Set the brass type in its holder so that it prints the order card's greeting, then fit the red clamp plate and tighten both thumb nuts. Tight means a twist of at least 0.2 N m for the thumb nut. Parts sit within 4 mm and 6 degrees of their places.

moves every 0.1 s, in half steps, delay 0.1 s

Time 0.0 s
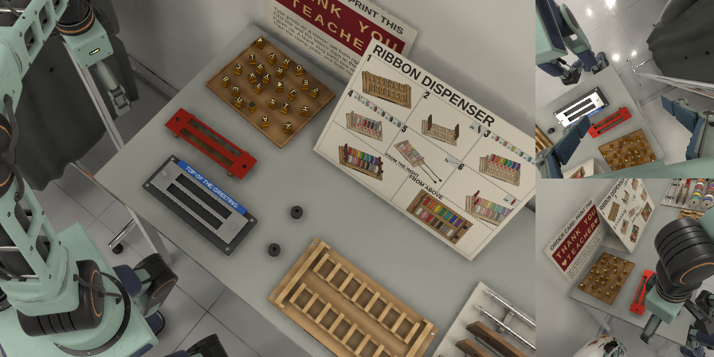C567 R427719394500600500440500580138e425623310

hold
R500494500
R500480500e500482500
R500464500e500464500
R500458500e500456500
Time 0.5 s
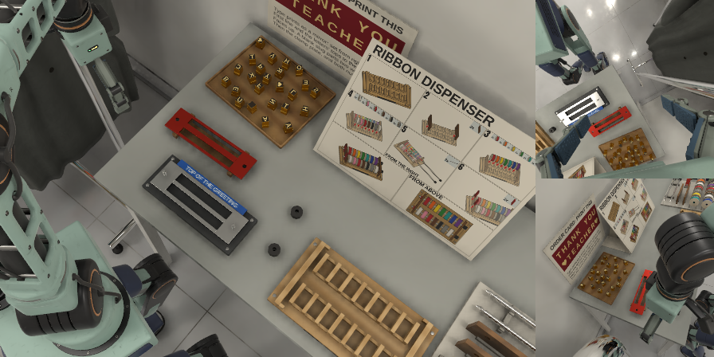C567 R427716394500600500440500580138e425621310

R500464500e500458502
R500476500e500470502
hold
hold
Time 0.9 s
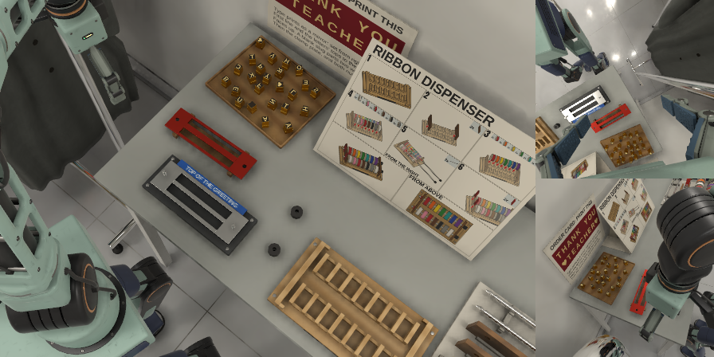C567 R427709394500600500440500580138e425613310

hold
hold
hold
R513508504500492500460
R533518510500480500460
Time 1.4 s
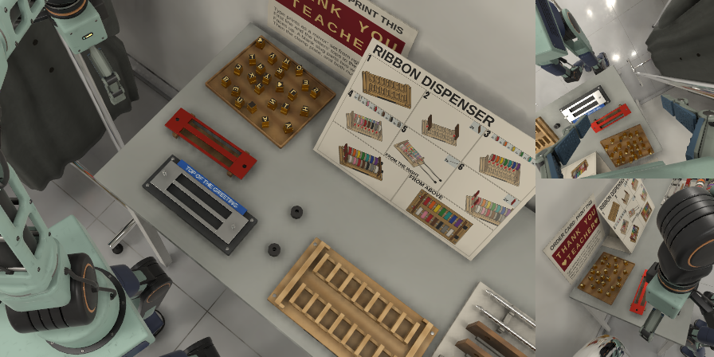C567 R427709394500600500440500580138e425613310

R560534516500462500460
R582546522500446500460
R597554526500438500460
R603558529502434500460
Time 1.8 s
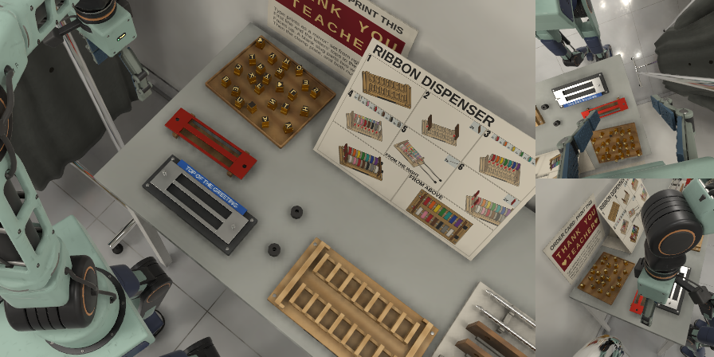C567 R439716397500600500421500561101e427614316

R605558530502430498460
R605558530502430498460
R603558527500432498465
R605560528500432498500
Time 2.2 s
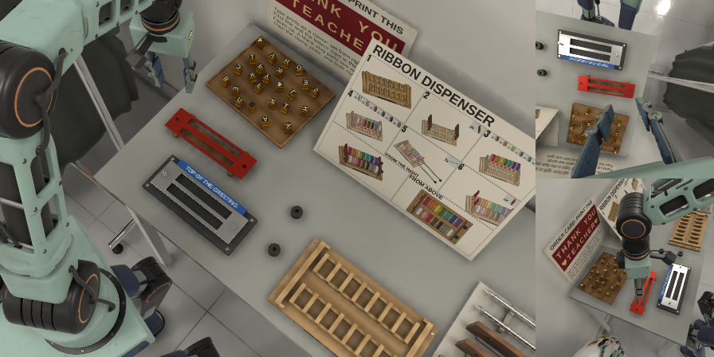C567 R462729403500600500401500514043e435620330

R603558529502432498500
R605558530502432498500
R605558530502432498500
R605558530502430498500
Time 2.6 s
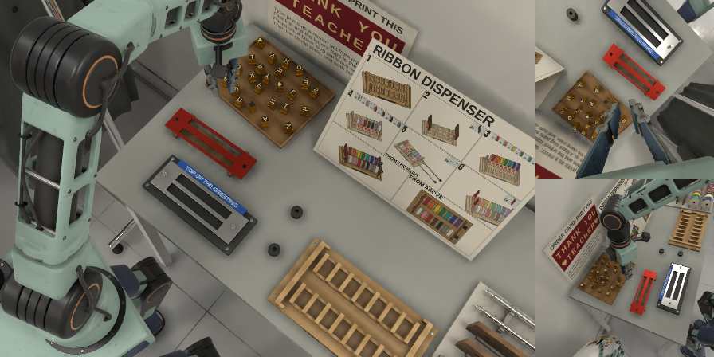C567 R485742409500600500407500463022e449629342

R603558529502430498500
R599558529502434498500e570568532
R583556524502446498500
R562550518502458498500
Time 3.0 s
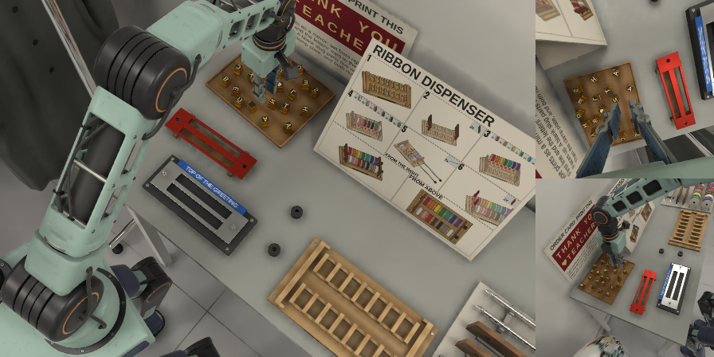C567 R508755415500600500437500422022e466644349

R533540512502476498500
R511528506
R500514502
hold
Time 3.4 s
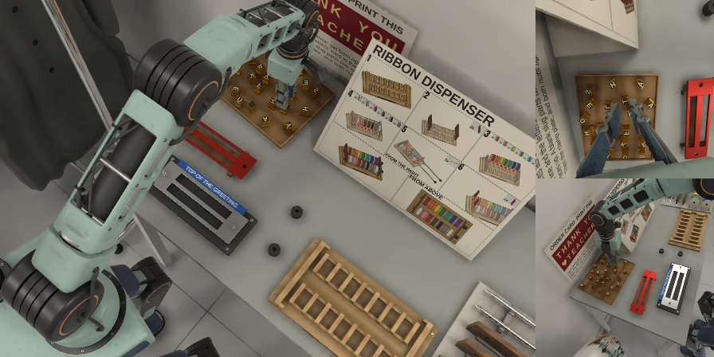C567 R517764417500600500454500411022e473653352

hold
R498498502
hold
hold
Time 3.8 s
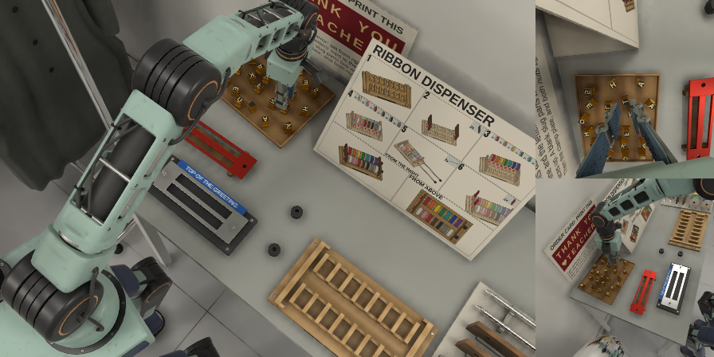C567 R516764417500600501454501411022e473653352

R498512498
R499526496500498500500
R499528496
R498520498
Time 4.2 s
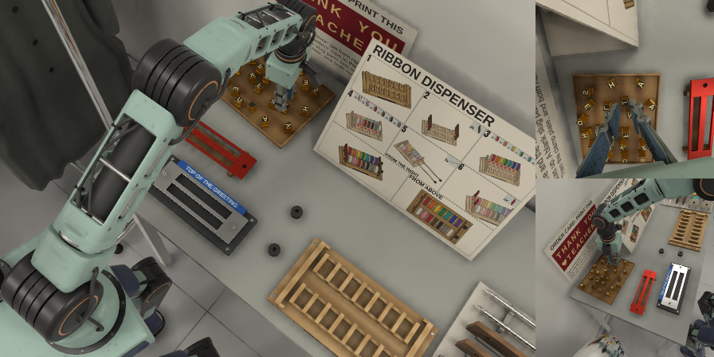C567 R516767417501600501454501411022e473654353

R500512500
R500506502500500500487
hold
R500498500
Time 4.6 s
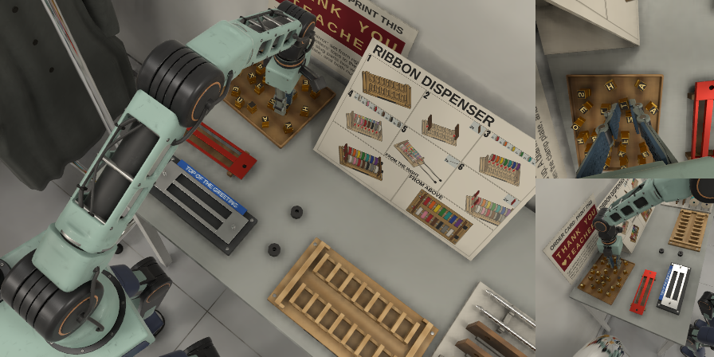C567 R516770417500600501454501411021e474655353

hold
R500496500
R500484500500500500494
R498468498
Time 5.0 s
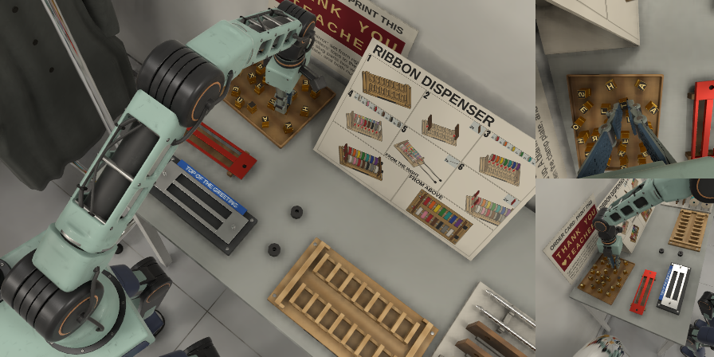C567 R516770417500600501454501411014e474655353

R494444485500502500500
R485434467500504500500
R470450436500506500500
R456480410500506500500
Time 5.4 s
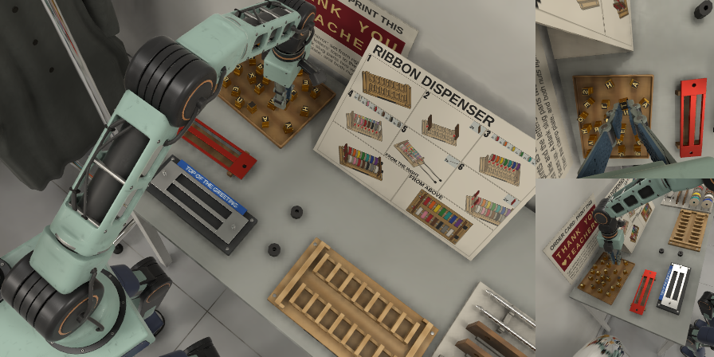C567 R514759413501600501453501412014e471647349

R452494397498508502500
R449496390498508502500
R449498390498508502500e459444442
R449496392498508502500
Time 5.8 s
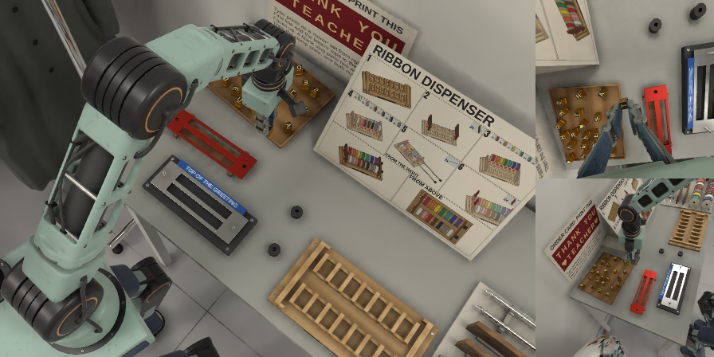C567 R504756392501600502448502415014e464631335

R449496392498510502500
R449498390498510502500
R451500392498508502500
R454504401498508502500
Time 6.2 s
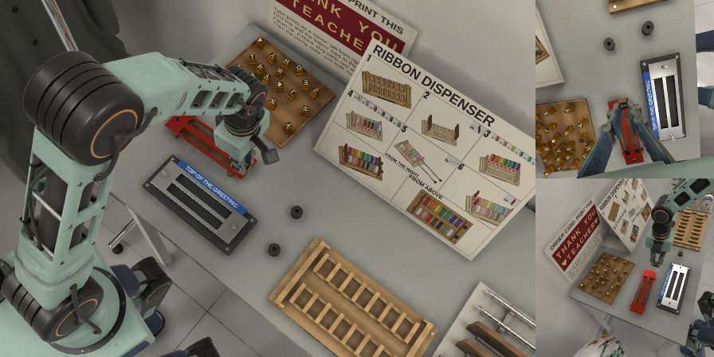C567 R493756368501600502442502418014e454621322

R463518421498506502500
R475532445498504500500
R488534474
R497528491
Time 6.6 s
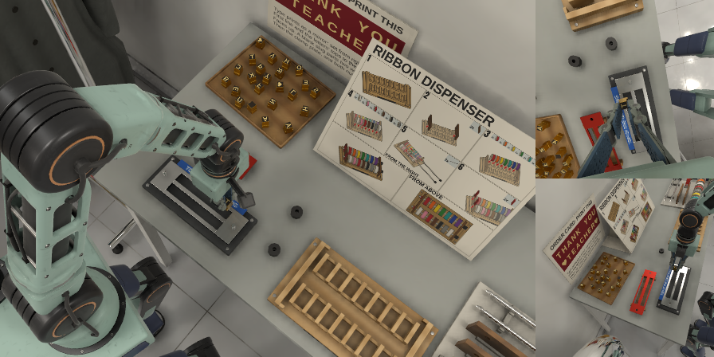C567 R484760351501600501439502421014e450617315

R500514500
hold
hold
R500500500
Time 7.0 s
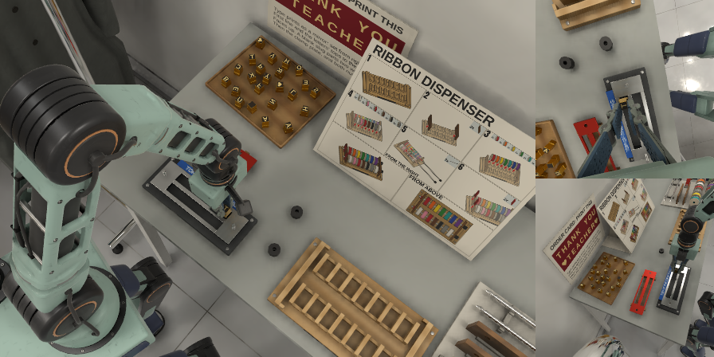C567 R484764350501600501438501421014e452618317

hold
R500506500
R500510500
R500512500
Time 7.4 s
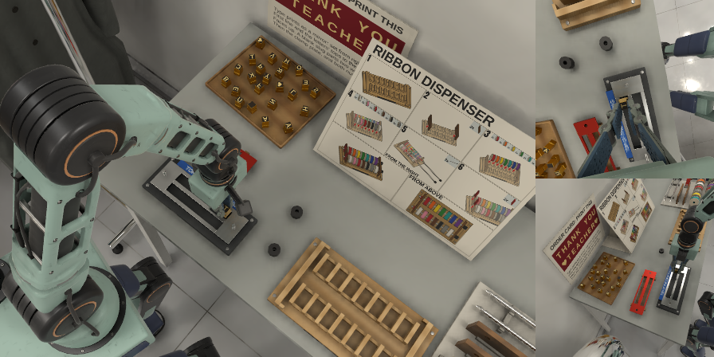C567 R484764350501600501438501421014e452619317

R500512500
hold
hold
hold
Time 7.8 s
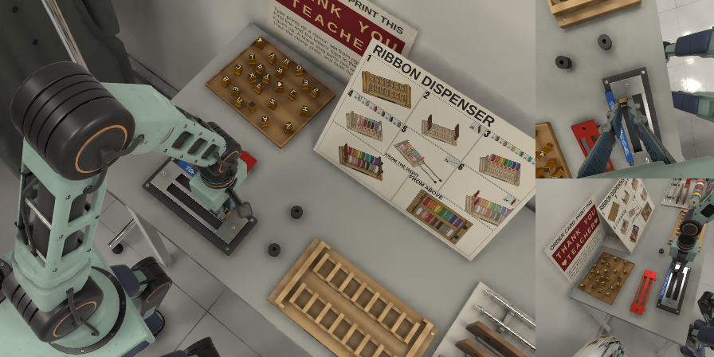C567 R484766350501600501439501421014e454620319

R500504498500498500500
R500508498
R502508500
R502504500500500500510
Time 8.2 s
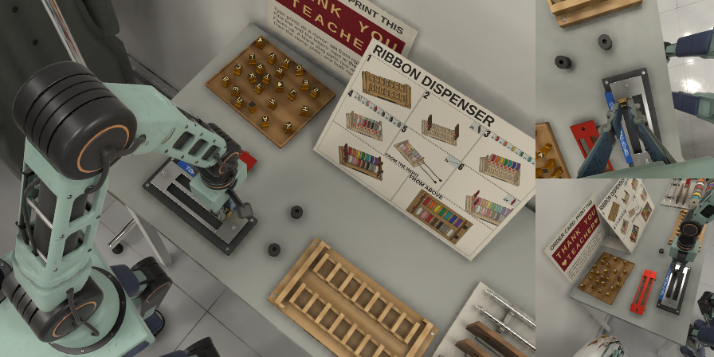C567 R484767350501600501439501421014e455620319

R500502498500500500508
hold
R500500500
R500496502
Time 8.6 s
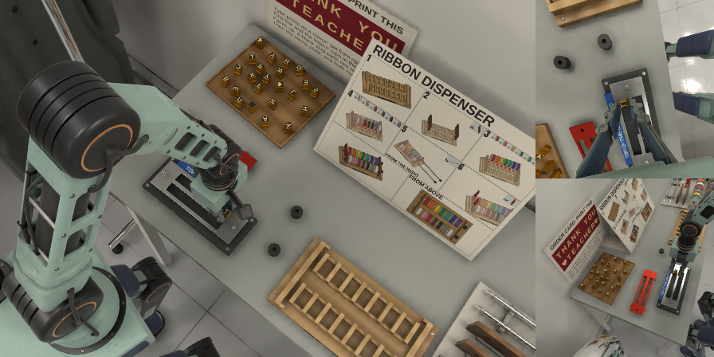C567 R484768350501600501439501421022e455620319

R500482500
R501468506
R511464532
R520472564502498500500
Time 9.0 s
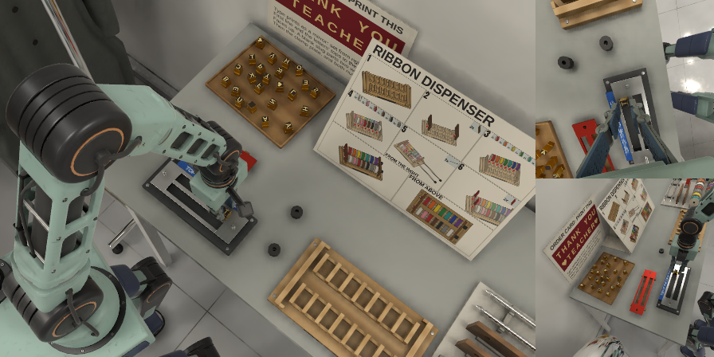C567 R484764350501600501439501421022e453619317

R529486594502496500500
R536496613502496498500
R540500624502496498500e523538569
R540500624502496498500
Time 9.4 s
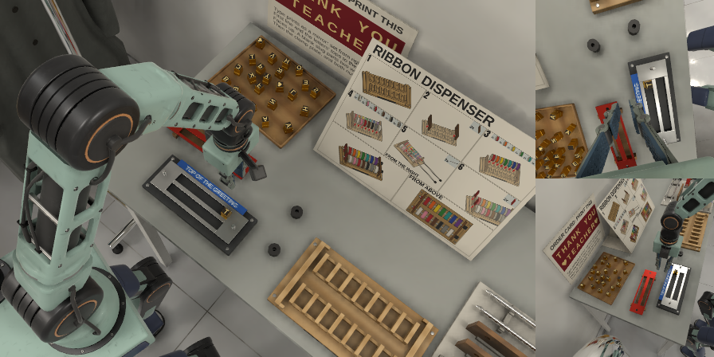C567 R490760369501600502441502419022e455622324

R538498622502496498500
R538498622504496499500
R538500624505496497500
R538500626505496497500
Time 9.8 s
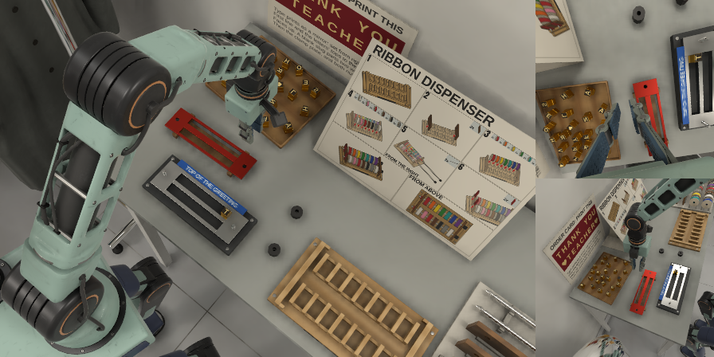C567 R499760396502600503443503418022e461632339

R538500622
R540498622505496497500
R540500622505496497500
R539500616505496497500
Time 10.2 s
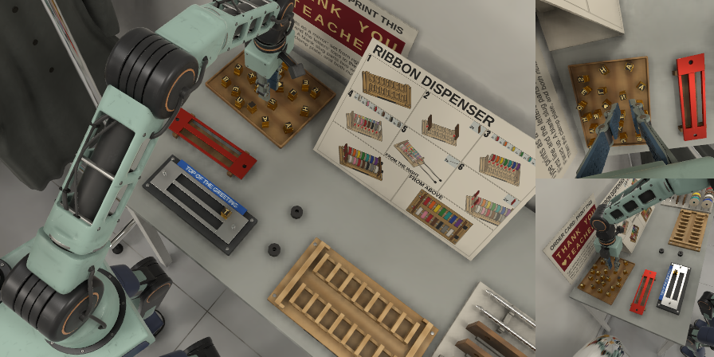C567 R508759423503600504446505416022e467649353

R534506601
R527512582504498499500
R517518554
R510524524
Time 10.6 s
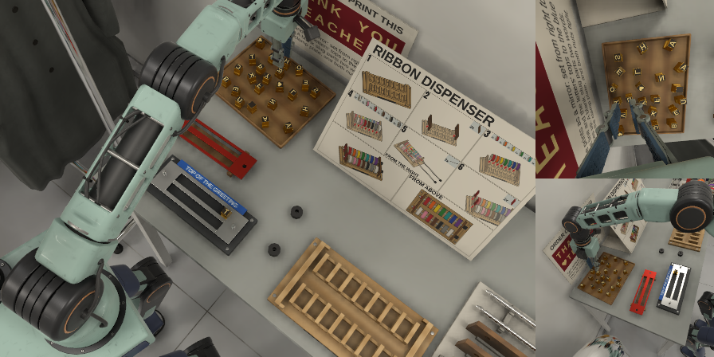C567 R515760444503600505448506415022e471674366

R505518507
hold
R500500500502500498500
R500500500
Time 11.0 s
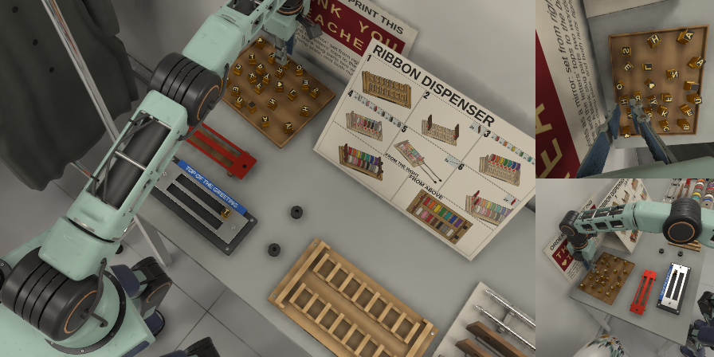C567 R516764447504600506448507415022e471681367

hold
R502500500500500500496
R500504500
R500510500
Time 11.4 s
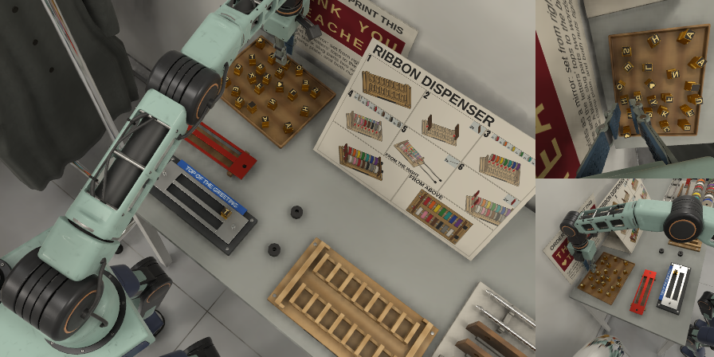C567 R516764447504600507448508415020e471679367

R500516500
R502518500
R500520500
R500520502
